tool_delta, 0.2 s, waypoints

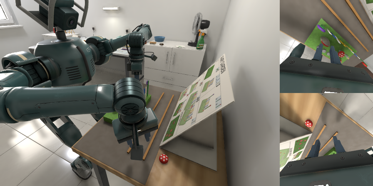R -1 349 267, 10 97 24, -94 17 -30, 43. L -13 319 577, 1 100 -10, 2 -10 -100, 24. Base. Camera 432, 0 54 84, 100 0 0

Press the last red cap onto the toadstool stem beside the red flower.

R524460518498499533500 L522454487495500518500 B500500500
